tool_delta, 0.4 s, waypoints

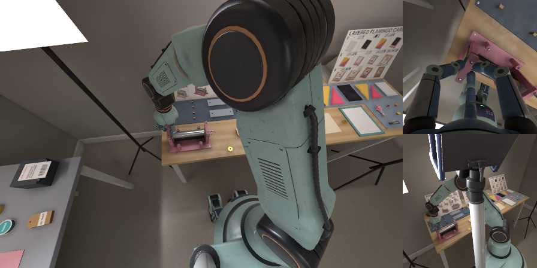R -148 561 332, -6 100 -3, 99 7 12, 14, tips 0 -19 147, 10 8 145, -10 9 145. Base. Camera 694, 0 88 48, 100 0 0

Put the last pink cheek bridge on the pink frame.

R501501509499502499486t500508497i498496499m502495499 B500500500
